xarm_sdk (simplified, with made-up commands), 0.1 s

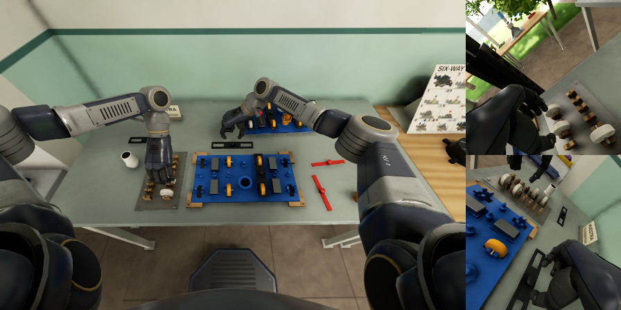R 578 4 899, 0 0 -100, -2 100 0, 28, tips 14 17 124, 15 76 126, 6 44 74, -10 40 66, -21 39 59. L 392 233 935, 0 0 -100, 100 -3 0, 40, tips 15 -19 124, 21 -74 125, 4 -74 125, -13 -75 121, -28 -77 110. Base. Head 0 55. Camera 107 1 1443, 57 0 -82, 0 -100 0
right.set_servo_cartesian([578.3, 3.9, 898.6, 179.8, -0.2, -178.9])
right.set_gripper_position(251)
right.move_thumb(14.4, 16.7, 124.2)
right.move_index(15.0, 76.5, 125.7)
right.move_middle(6.4, 43.6, 74.1)
right.move_ring(-9.9, 40.3, 66.1)
right.move_little(-21.3, 39.4, 59.1)
left.set_servo_cartesian([391.8, 233.4, 934.8, -179.9, 0.0, 88.2])
left.set_gripper_position(353)
left.move_thumb(14.7, -19.2, 124.0)
left.move_index(21.2, -73.8, 125.4)
left.move_middle(4.4, -74.2, 124.7)
left.move_ring(-12.8, -74.5, 121.4)
left.move_little(-27.7, -77.1, 109.5)
base.move(0.0, 0.0, 0.0)
head.move(0.1, 55.0)

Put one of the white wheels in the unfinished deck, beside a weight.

right.set_servo_cartesian([578.6, 3.1, 898.5, 179.9, 0.0, -179.2])
right.set_gripper_position(247)
right.move_thumb(14.5, 16.8, 124.3)
right.move_middle(6.4, 43.7, 73.4)
right.move_ring(-10.0, 40.2, 65.4)
right.move_little(-21.4, 39.5, 60.0)
left.set_servo_cartesian([391.7, 233.8, 927.4, -179.9, 0.0, 88.5])
left.set_gripper_position(354)
left.move_thumb(14.8, -19.3, 124.0)
left.move_index(21.3, -73.9, 125.4)
left.move_middle(4.4, -74.3, 124.7)
left.move_ring(-12.7, -74.5, 121.4)
left.move_little(-27.7, -77.2, 109.5)
base.move(0.1, 0.0, 0.0)
head.move(0.0, 54.9)
